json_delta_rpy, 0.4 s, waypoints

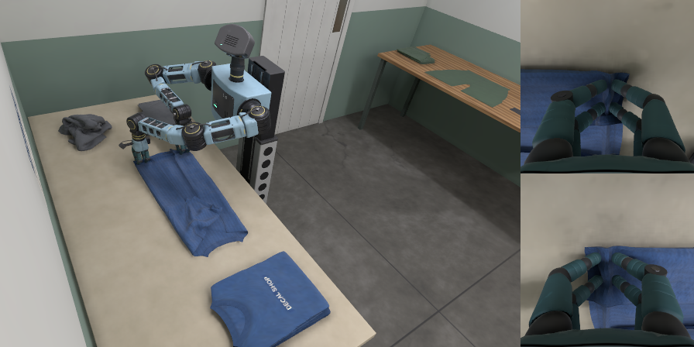R 271 -104 18, 0 0 -100, -2 100 0, 13, tips 19 -15 131, 19 14 130, -19 14 130, -19 -15 130. L 483 -105 17, 1 0 -100, 2 -100 0, 3, tips 19 12 129, 19 -7 128, -19 -9 128, -19 9 129. Base. Camera 853 1289 1148, -48 -60 -64, -84 54 12

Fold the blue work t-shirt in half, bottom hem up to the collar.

{"right": {"position": {"x": 0.1, "y": 4.9, "z": -2.4}, "rotation": {"roll": 0.1, "pitch": 0.0, "yaw": 0.0}, "grip": 0.00, "thumb": {"thumb_x": 0.0, "thumb_y": 31.3, "thumb_z": -18.5}, "index": {"index_x": 0.0, "index_y": -42.5, "index_z": -31.7}, "middle": {"middle_x": 0.0, "middle_y": -43.9, "middle_z": -32.2}, "ring": {"ring_x": 0.0, "ring_y": 43.7, "ring_z": -32.2}}, "left": {"position": {"x": 0.4, "y": 5.4, "z": -1.9}, "rotation": {"roll": 0.2, "pitch": 0.1, "yaw": 0.0}, "grip": 0.00, "thumb": {"thumb_x": 0.0, "thumb_y": -27.3, "thumb_z": -16.1}, "index": {"index_x": 0.0, "index_y": 35.4, "index_z": -28.1}, "middle": {"middle_x": 0.0, "middle_y": 37.6, "middle_z": -29.1}, "ring": {"ring_x": 0.0, "ring_y": -38.1, "ring_z": -30.0}}}
